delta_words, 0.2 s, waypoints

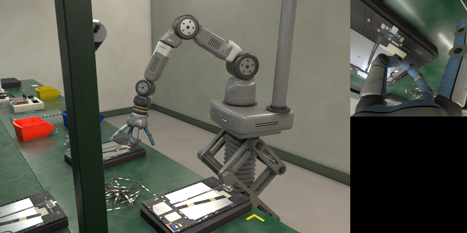R -168 441 1093, -24 96 -15, 52 0 -85, 0, tips 0 -7 110, 92 0 112, 0 6 110, -92 0 112. Camera 489, 0 29 96, 100 0 0

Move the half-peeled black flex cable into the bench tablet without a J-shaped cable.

R right 1 up 7 near 2t500501500i499500501m500499500r501500501
